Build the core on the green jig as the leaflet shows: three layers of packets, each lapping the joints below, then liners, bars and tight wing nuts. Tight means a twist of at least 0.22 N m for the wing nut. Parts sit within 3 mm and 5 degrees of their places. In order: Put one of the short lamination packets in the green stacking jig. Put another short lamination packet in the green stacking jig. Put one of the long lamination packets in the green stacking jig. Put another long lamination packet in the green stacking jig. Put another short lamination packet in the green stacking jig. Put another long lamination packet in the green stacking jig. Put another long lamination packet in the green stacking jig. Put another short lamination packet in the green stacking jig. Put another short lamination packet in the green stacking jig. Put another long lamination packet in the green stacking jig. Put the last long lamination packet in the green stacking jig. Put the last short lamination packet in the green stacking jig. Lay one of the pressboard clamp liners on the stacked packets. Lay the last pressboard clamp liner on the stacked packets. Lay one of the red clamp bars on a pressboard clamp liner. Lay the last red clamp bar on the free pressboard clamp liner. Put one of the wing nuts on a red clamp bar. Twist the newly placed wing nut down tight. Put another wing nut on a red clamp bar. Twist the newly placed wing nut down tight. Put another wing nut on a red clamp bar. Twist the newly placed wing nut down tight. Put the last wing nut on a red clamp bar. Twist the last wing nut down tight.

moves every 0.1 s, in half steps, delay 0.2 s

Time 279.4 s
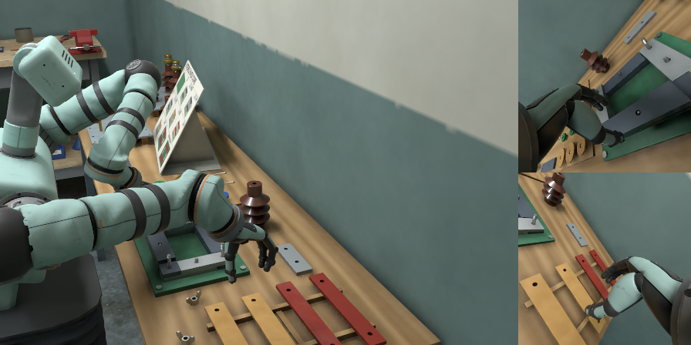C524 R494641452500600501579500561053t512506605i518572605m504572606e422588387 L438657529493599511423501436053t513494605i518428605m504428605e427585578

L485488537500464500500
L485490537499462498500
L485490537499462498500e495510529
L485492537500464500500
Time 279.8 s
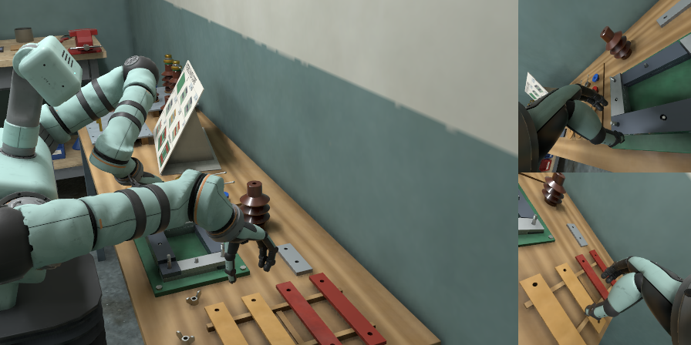C524 R494641452500600501579500561053t512506605i518572605m504572606e422588387 L435654537491599507443501418053t513494605i518428605m504428605e425584583

L485494537500464500500
L485496537502464499500
L485494537501464497500
L485496537499464498500e484500528
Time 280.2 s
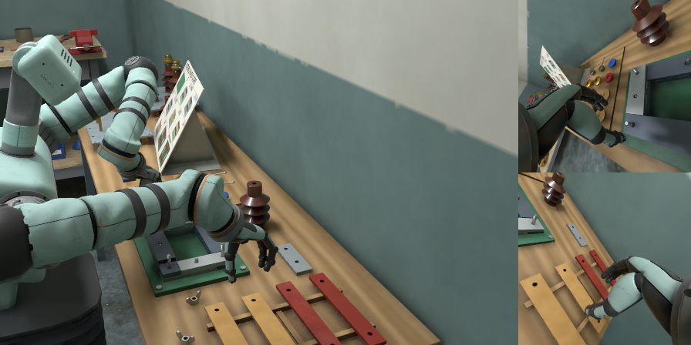C524 R494641452500600501579500561053t512506605i518572605m504572606e423587387 L432652545491599504469501405053t513494605i518428605m504428605e423586589

L483496537500464500500
L483496537502464499500
L483498537501464497500
L485498538499464498500
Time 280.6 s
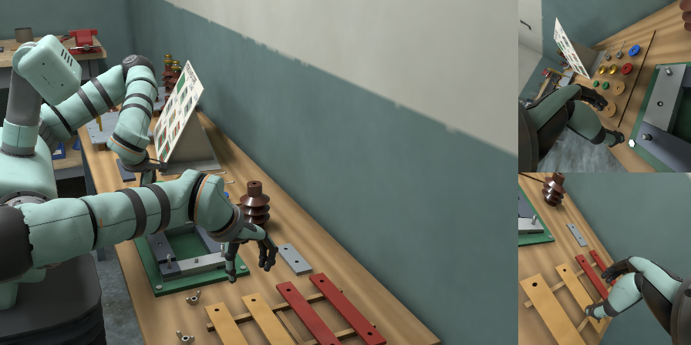C524 R494640452500600501579500561053t512506605i518572605m504572606e422587387 L429652553491600501497501400053t513494605i518428605m504428605e420587596

L485498538499464498500
L485498537502464499500e474500530
L485498537502464499500
L484496535501462497500
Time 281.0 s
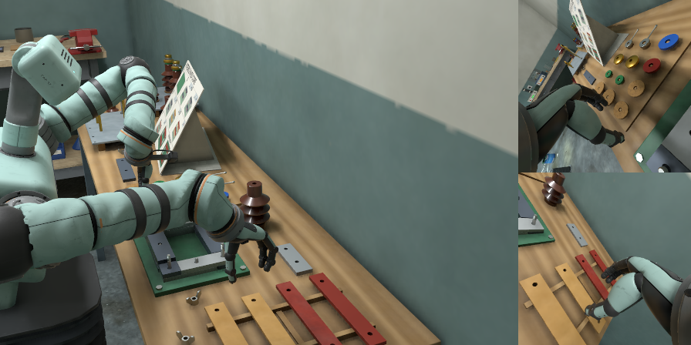C524 R494641452500600501579500561053t512506605i518572605m504572606e423587387 L426652561493600498525500403053t513494605i518428605m504428605e415590605

L483496537501462497500
L483498537502464499500
L485498537502464499500
L485498537501464497500
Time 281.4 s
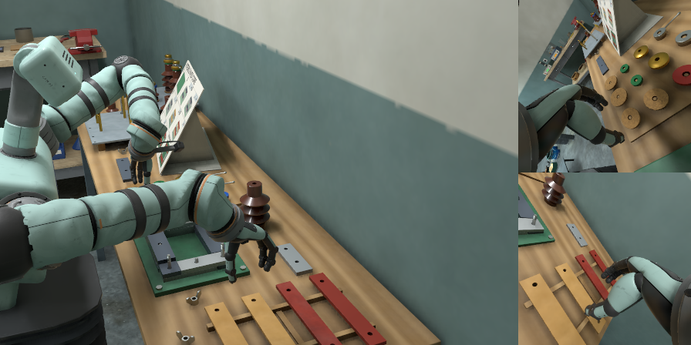C524 R494641452500600501579500561053t512506605i518572605m504572606e422588387 L423652569494600497552501414053t513494605i518428605m504428605e409591613

L483498537501464497500
L483498537502464499500
L485498537502464499500
L484498535502464499500
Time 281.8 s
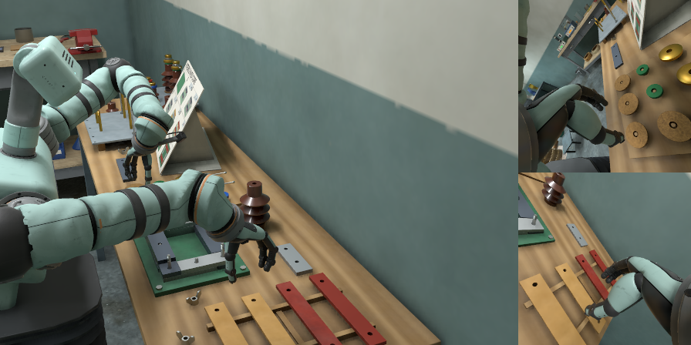C524 R494641452500600501579500561053t512506605i518572605m504572606e422588387 L420652577496600497573500432053t513494605i518428605m504428605e401594620

L484498535502464499500
L485498537502464499500
L485498537502464499500
L484498535502464499500
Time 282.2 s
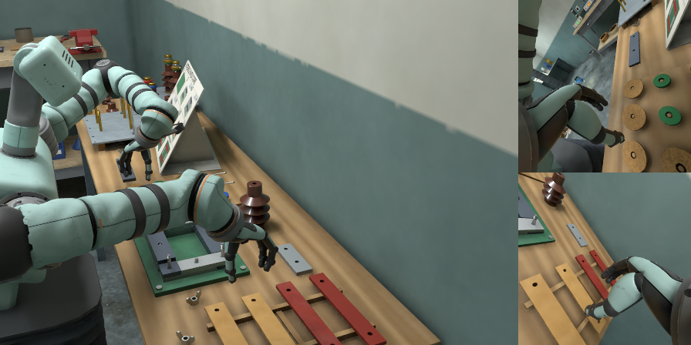C524 R494641452500600501579500561053t512506605i518572605m504572606e422588387 L417652585498600497589501455053t513494605i518428605m504428605e391596626

L484498535502464499500
L485498537502464499500
L485498537502464499500
L484498535502464499500
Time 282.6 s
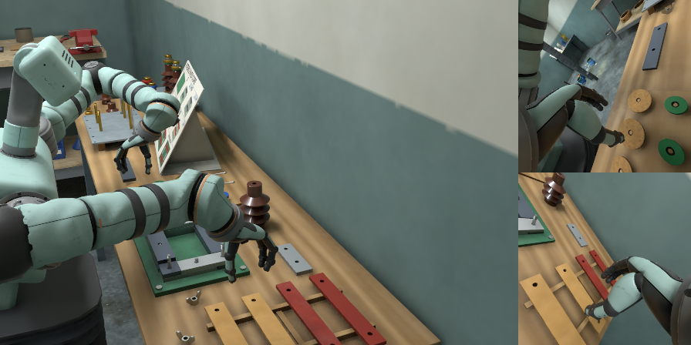C524 R494640452500600501579500561053t512506605i518572605m504572606e422588387 L414652593499600497598501482053t513494605i518428605m504428605e381598631

L484496535502464499500
L485496537503464501500
L485498538503466501500
L479498547502470499500
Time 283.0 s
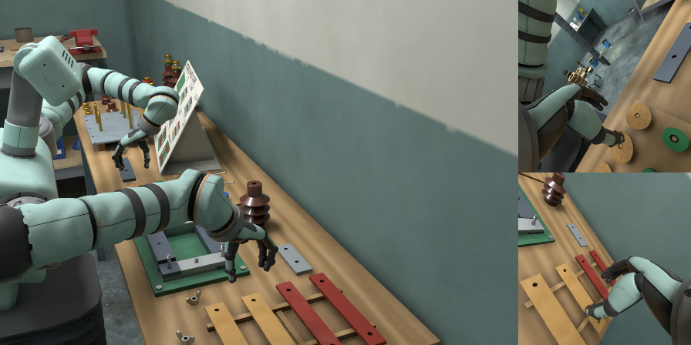C524 R494640452500600501579500561053t512506605i518572605m504572606e422588387 L411652601500600498599500510053t513494605i518428605m504428605e371599633

L475498559502478499500
L469498578502488499500
L463498592
L461500599
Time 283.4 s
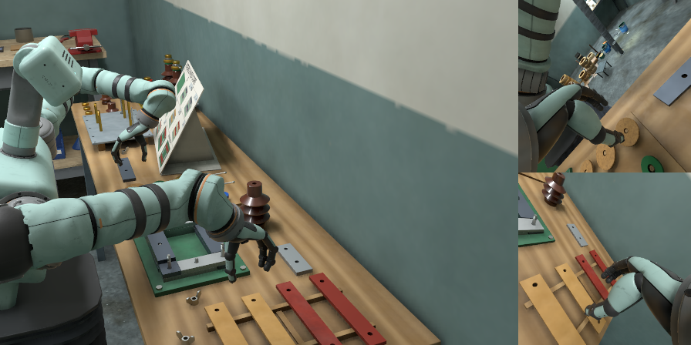C524 R494640452500600501579500561053t512506605i518572605m504572606e422588387 L407652612500600499595500532053t513494605i518428605m504428605e361599634

L463502598
L462508597503502501500
L463518594
L470532577
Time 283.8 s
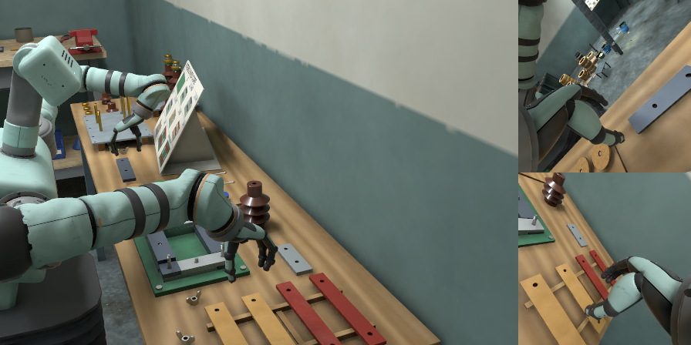C524 R494640452500600501579500561053t512506605i518572605m504572606e422588387 L399653633500600499594500535053t513494605i518428605m504428605e351598633

L479540553
L488538527
L496530508
L500514500
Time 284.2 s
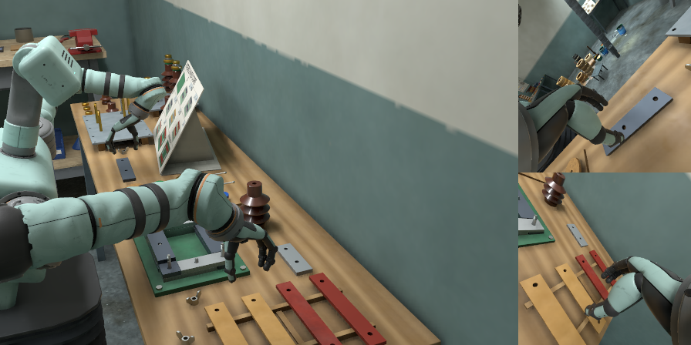C524 R494640452500600500579500561053t512506605i518572605m504572606e422588387 L392660650500600499594501534053t513494605i518428605m504428605e349600633

L499502498
hold
hold
hold
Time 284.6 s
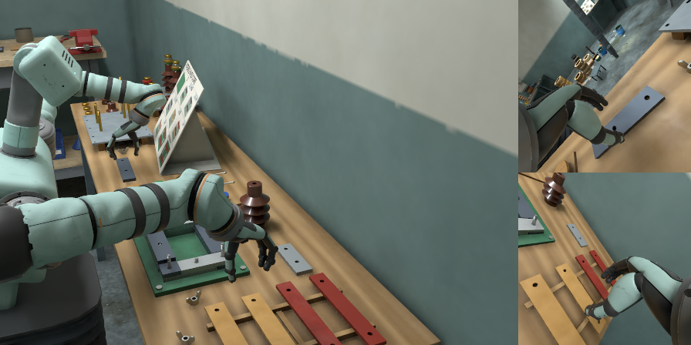C524 R494640452500600500579500561053t512506605i518572605m504572606e422588387 L392664652500600500594500534053t513494605i518428605m504428605e350601634

hold
L499496498
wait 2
L494522496499500503500
L492544494
L494544496499500503500
L497532497t500497500i500503500m500503500
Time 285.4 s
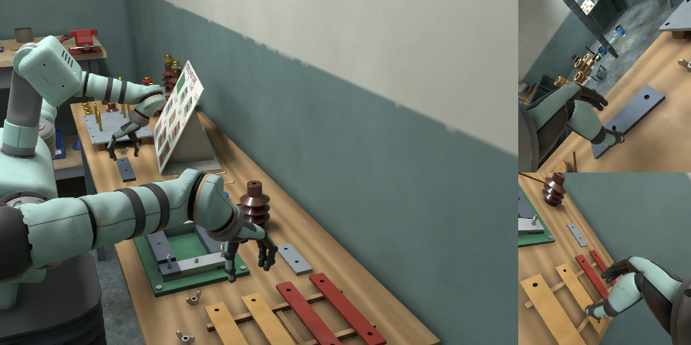C524 R494640452500600500579500561053t512506605i518572605m504572606e422588387 L392666651499600500594501534053t513494605i518428605m504428605e351601634

L497520499t500496500m500501500
L497512499t500487499i500509500m500504500
Lt500497500i500502500m500501500
Lt499500500i500499500
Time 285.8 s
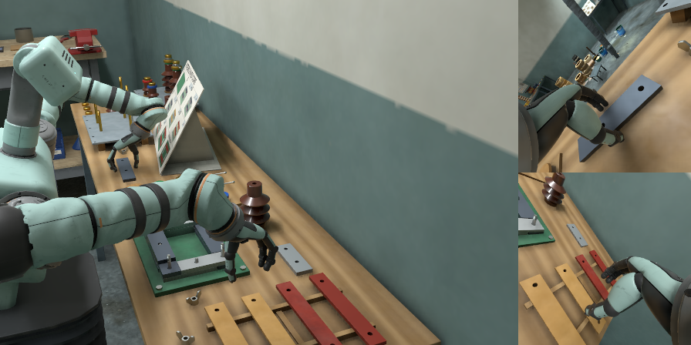C524 R494640452500600500579500561053t512506605i518572605m504572606e422588387 L391675651497600499594503534050t513492605i518430605m504429605e352604635

Lt500503500
Lt500498500i500503500m500503500
Lt500496500i500505500m500505500
Lm500505500
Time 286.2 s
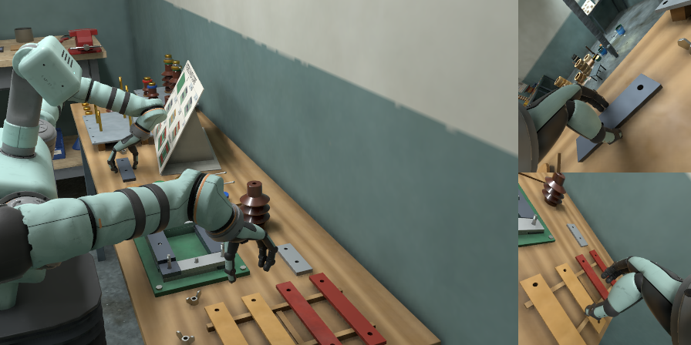C524 R494640452500600501579500561053t512506605i518572605m504572606e422588387 L391675651498600499594502534045t513488604i518431605m504431605e352604635

Lt500496500i500505500m500505500
Lt500496500i500501500m500505500
Lt500495500i500499500m499500500
Lt500497500i500502500m500501500
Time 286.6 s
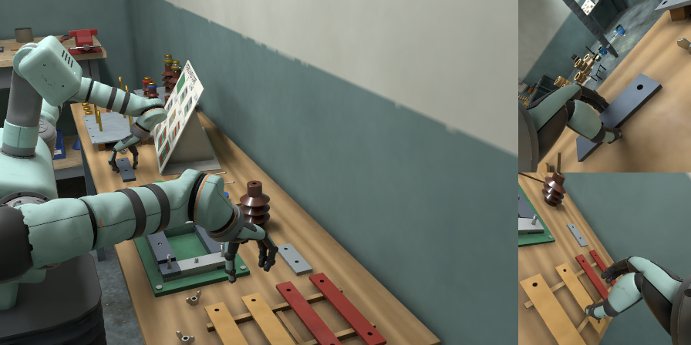C524 R494640452500600501579500561053t512506605i518572605m504572606e423588387 L391675651498600499594502534039t513487604i518436605m504436605e352604635

Lt501487498i500509499m500504499
Lt501478495i499515497m500508498
Lt502473492i499518495m500509497
Lt502474493
Lt502473492i500518495m501510497
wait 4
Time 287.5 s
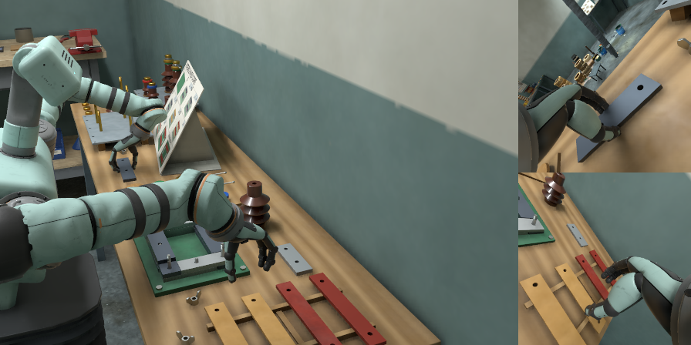C524 R494640452500600501579500561053t512506605i518572605m504572606e422588387 L391675651498600499594502534034t513484604i518438605m504438605e352604635

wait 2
L497480499500504500500
L499460498500510500500
L505444490500522500500
L510438478500532500500
L517436467501536502500
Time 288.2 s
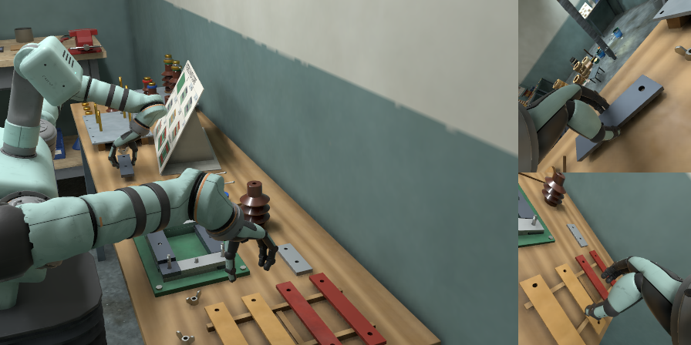C524 R494640453500600500579500561053t512506605i518572605m504572606e422588387 L391670651498600499596502528034t513484604i518439605m504438605e351603634

L525444460501536502500
L529458455500536500500
L530468450498536501500
L529474448498536501500e531482498
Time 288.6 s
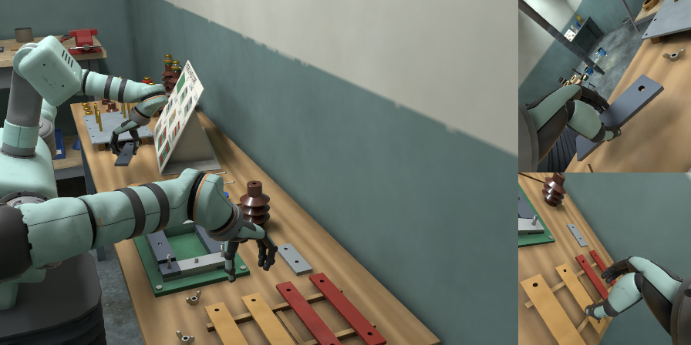C524 R494640452500600500579500561053t512506605i518572605m504572606e422588387 L396658643498600500600502501034t513484604i518439605m504438605e350600633

L531478446500536500500e537478496
L531480446500536500500t504473492e541478495
L533484445500536500500e544478494
L534486445499536498500e546474491
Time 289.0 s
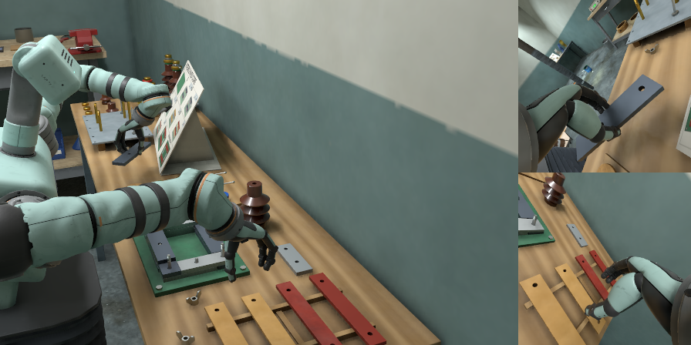C524 R494640452500600500579500561053t512506605i518572605m504572606e422587387 L403654632498600501596503473034t513484604i518439605m504438605e356596633

L533488445497536499500e547476489
L531488446498536501500
L533490445500534500500
L533492445499536498500
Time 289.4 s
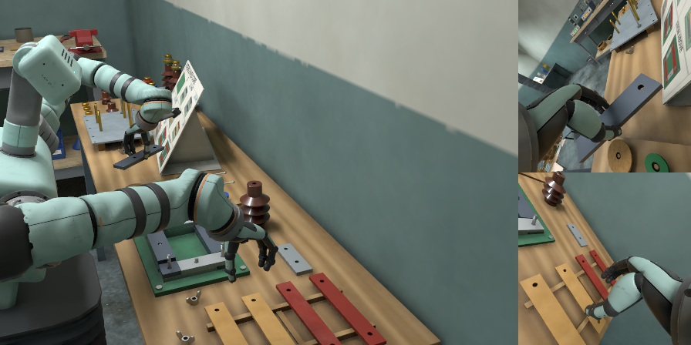C524 R494641452500600500579500561053t512506605i518572605m504572606e422587387 L411653620498600501585503447034t514485604i518439605m504438605e365591631

L533494445497536499500
L533494445498536501500
L533494445500536500500
L533494445499536498500
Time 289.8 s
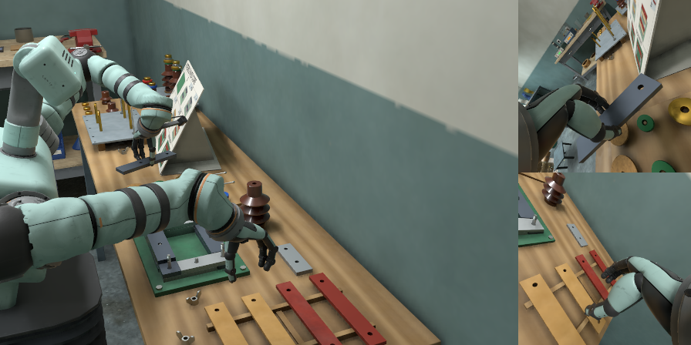C524 R494640452500600500579500561053t512506605i518572605m504572606e422587387 L419652608498600502567503426034t514485604i518439605m504438605e376588629

L533494445497536499500
L531496448498536501500
L531496448497536499500
L533494445497536499500
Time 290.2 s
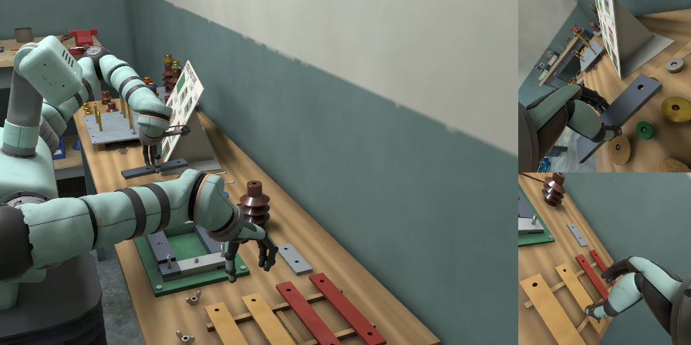C524 R494640452500600500579500561053t512506605i518572605m504572606e422587387 L427652596498600502544503410034t514485604i518439605m504438605e388586624

L533494445499536498500
L533494447499534498500
L533494447498536501500t501473492
L531494448498536501500
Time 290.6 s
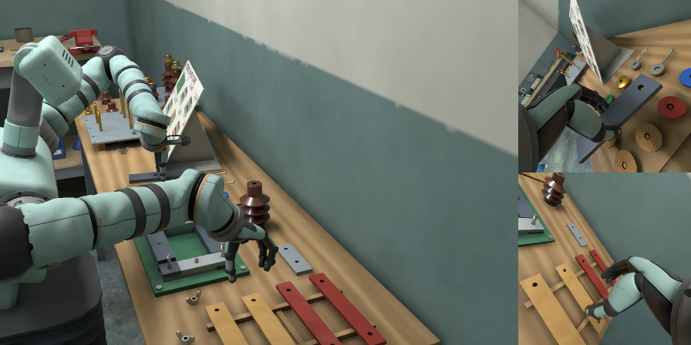C524 R494641452500600500579500561053t512506605i518572605m504572606e422587387 L434652584499600503517503402034t514485604i518439605m504438605e399585617

L531494446499536498500
L533494445499536498500e536506469
L533494447497536499500e531508473
L534494449497536499500
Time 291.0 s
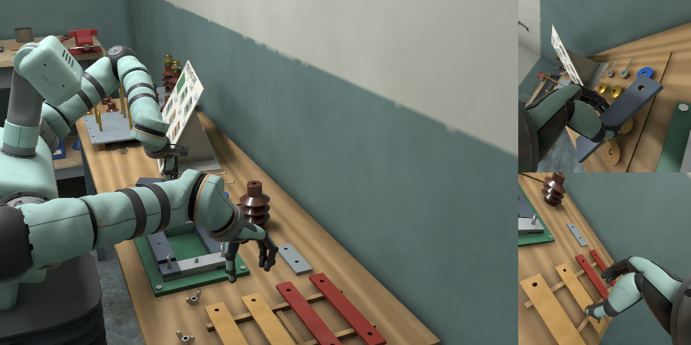C524 R494641452500600500579500561053t512506605i518572605m504572606e422587387 L442652572500600503489503401034t514485604i518439605m504438605e407583609

L532492450499536498500
L531494448499536498500
L533494445497536499500
L533492447497536499500
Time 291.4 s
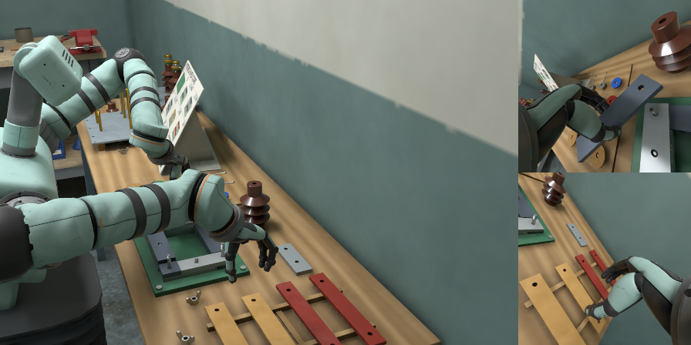C524 R494641452500600500579500561053t512506605i518572605m504572606e422587387 L450652560500600503462503407034t514485604i518439605m504438605e414583602

L532492450497538499500
L534494449499538498500
L533494447499536498500
L533492447497536499500
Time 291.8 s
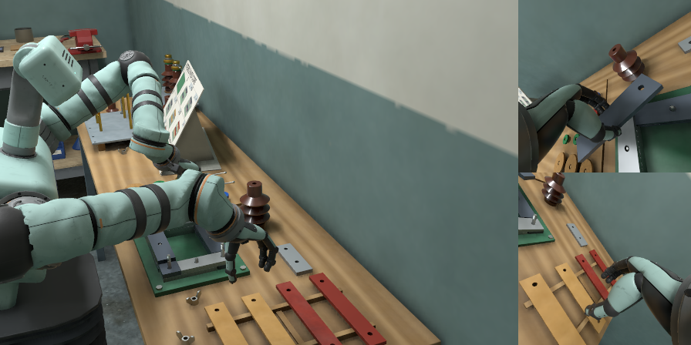C524 R494641452500600500579500561053t512506605i518572605m504572606e422587387 L458652548501600502438502422034t513485604i518439605m504438605e419584596

L534492449497536499500e518522486
L532496450497536499500e520524483
L532500450497536499500
L526502458499532498500
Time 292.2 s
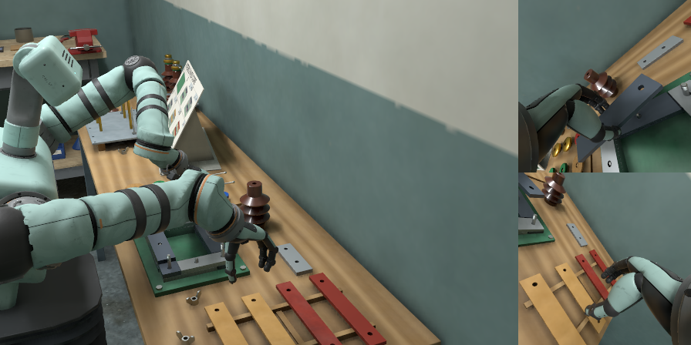C524 R494641452500600501579500561053t512506605i518572605m504572606e422587387 L465652536501600502419502442034t513485604i518439605m504438605e423586590

L521510468499526498500
L513514483497516499500
L504516494497508499500
L499508503
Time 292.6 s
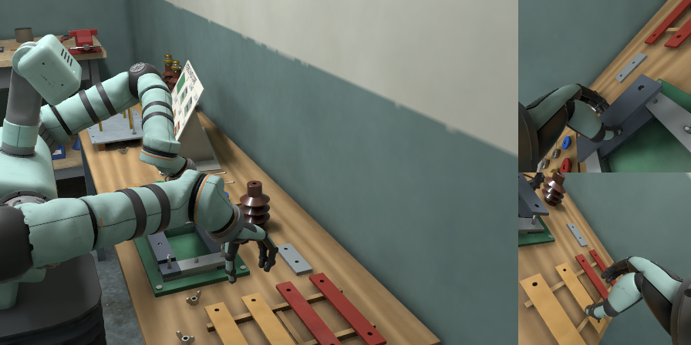C524 R494641452500600501579500561053t512506605i518572605m504572606e422587387 L471655527501600501408502461034t513485604i518439605m504438605e426590586

L497498503
hold
hold
hold
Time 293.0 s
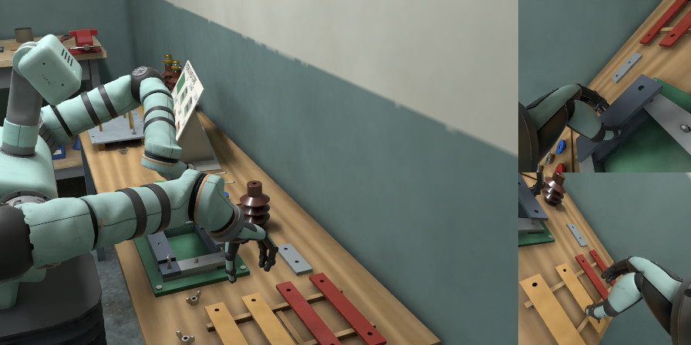C524 R494641452500600501579500561053t512506605i518572605m504572606e422587387 L471658527502600501407502463034t513485604i518439605m504438605e427592586

hold
L497492503
L497492503
hold
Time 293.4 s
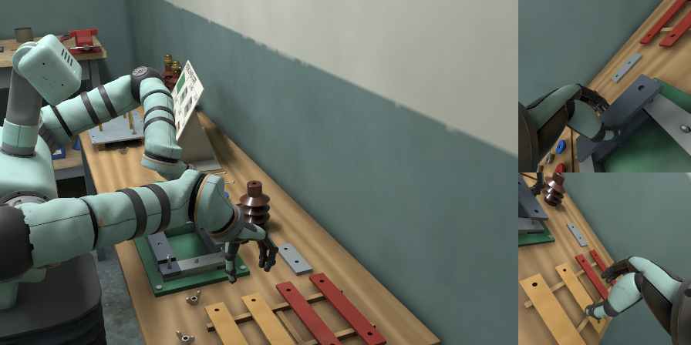C524 R494641452500600501579500561053t512506605i518572605m504572606e422587387 L472658527502600500407502463034t513485604i518439605m504438605e427592586

hold
L497496503
L497496505
L497496505498500501500
L497498503
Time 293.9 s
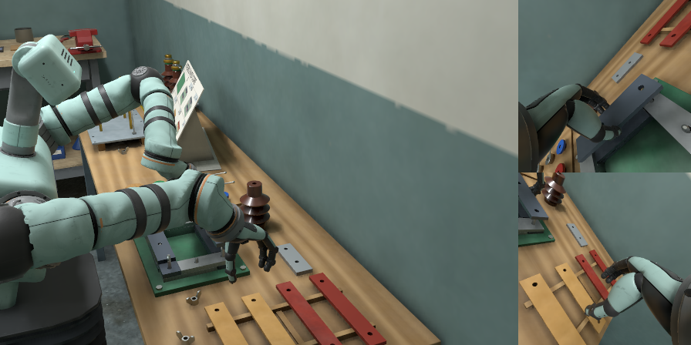C524 R494641452500600501579500561053t512506605i518572605m504572606e422587387 L472658527502600501407502463034t513485604i518439605m504438605e427592587

L496502501
L496504499
L496506499
L498508501
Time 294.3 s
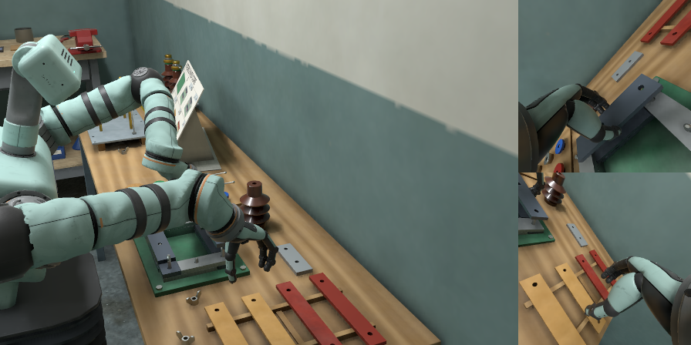C524 R494641452500600501579500561053t512506605i518572605m504572606e422587387 L472659528501600500407501463034t513485604i518439605m504438605e427593587

L498508501
L496504501
L496502501
L496502501
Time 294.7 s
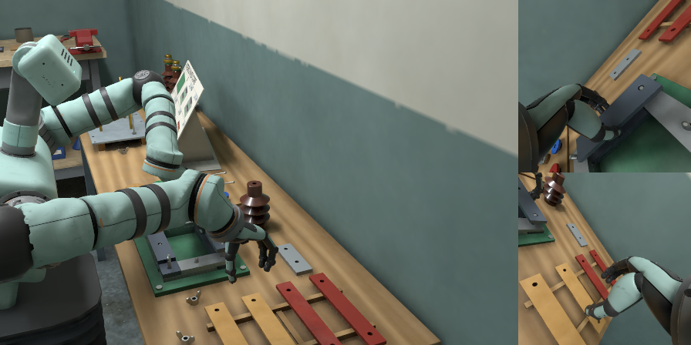C524 R494641452500600501579500561053t512506605i518572605m504572606e422587387 L472662528501600500407501463034t513485604i518439605m504438605e428595587

hold
hold
L498494501
hold
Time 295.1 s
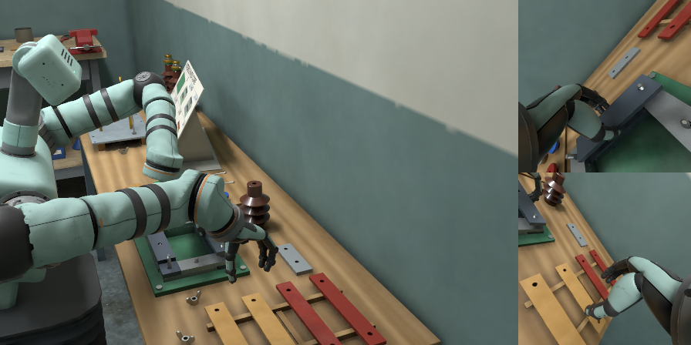C524 R494641452500600501579500561053t512506605i518572605m504572606e422587387 L472663528501600500407501463034t513485604i518439605m504438605e428595587

hold
L498498501
L498504501
L498506501
L496504501
L496504499
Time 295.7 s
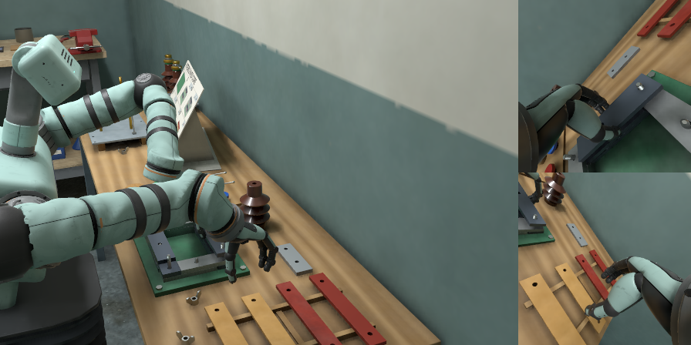C524 R494641452500600501579500561053t512506605i518572605m504572606e422587387 L472665528501600500407501463034t513485604i518439605m504438605e428596587

L497504499
L498500501
hold
hold
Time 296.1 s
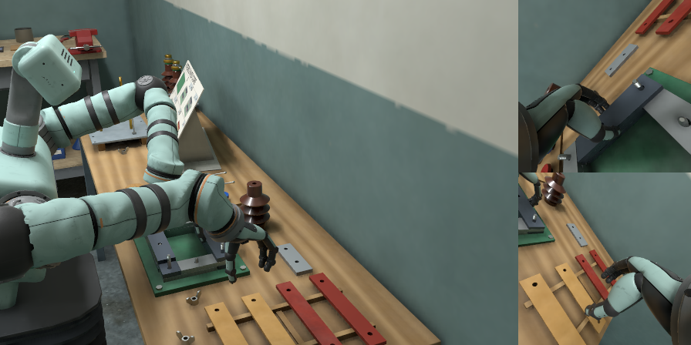C524 R494641452500600501579500561053t512506605i518572605m504572606e422587387 L472667527501600500407501463034t513485604i518439605m504438605e429598586

L498498501t501486497i499509498m500505499
Lt500501500i500501500m500501500
Li500499500m500499500
Lt500501500i500498500m500498500
Lt500501500i500498500m500497500
Lt500502500i500497500m500497500
Lt500506500i500494500m500495500
Lt500504500i500496500
Lt500502500
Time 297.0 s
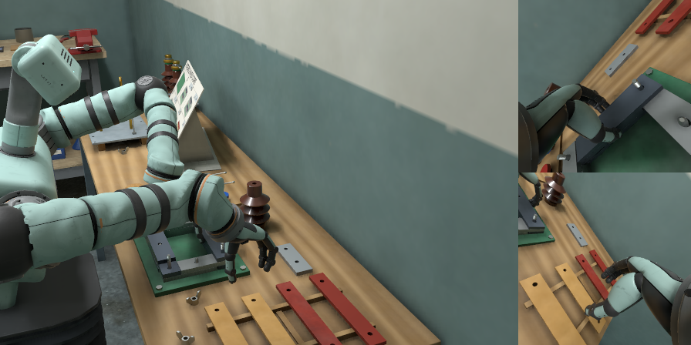C524 R494641452500600501579500561053t512506605i518572605m504572606e423587387 L472667527501600500407501463040t513488604i518436605m504435605e429598586

hold
Lt500499500
hold
Lm499500500
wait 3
L496484501t500503500i499496500m500497500
L497460503
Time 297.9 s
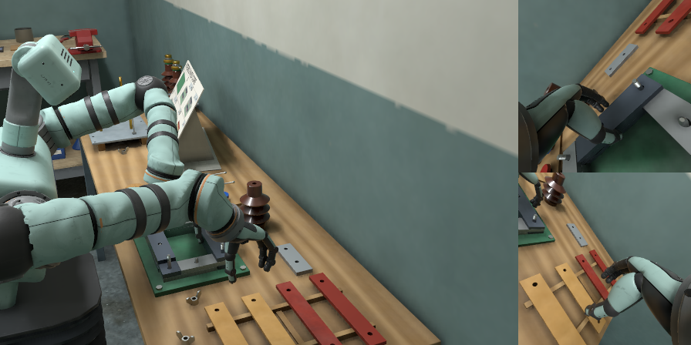C524 R494641452500600501579500561053t512506605i518572605m504572606e423587387 L472667527501600500407501463047t513491604i518432605m503431605e429598586

R494496513500502500500 L496432506500498500500
R490498533499506498500 L492410509500496500500e478454511
R484500556499508498500 L487400519500494500500e472452518
R479502576500510500500 L483400533500494500500
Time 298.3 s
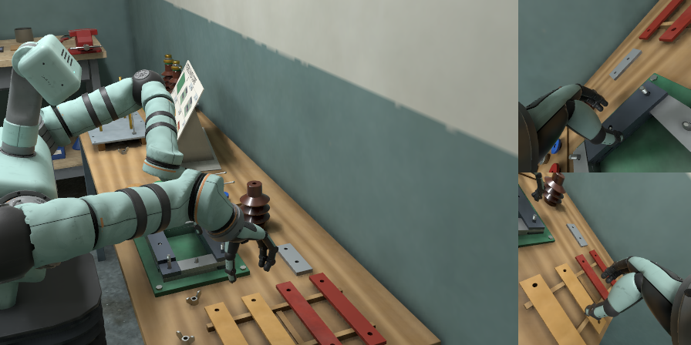C524 R494641453500600501580500560053t512506605i518572605m504572606e423587387 L471659528501600500407501462052t513493604i517428605m503429605e427593587

R475504586500512500500 L479406545501494502500
R477504590500512500500 L472416555501494502500
R477504590500512500500 L465426566500494500500
R477504590500514500500 L460438576502494499500
